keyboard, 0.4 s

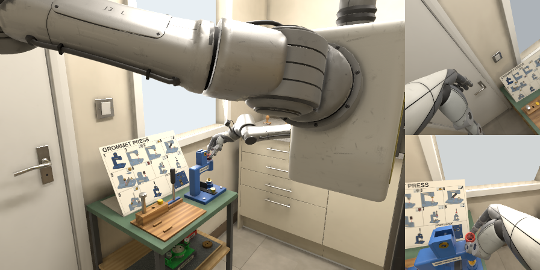R 30 383 1153, -53 82 -24, -42 0 91, 9, tips 16 34 134, 16 68 135, 7 48 68, -11 46 60. L -292 -106 691, 0 100 0, 77 0 -63, 104, tips 9 10 133, 25 -112 135, 6 -113 135, -11 -113 131. Camera 1342, 0 24 97, 100 1 0

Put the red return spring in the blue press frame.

R> d1 f4 w1 x9
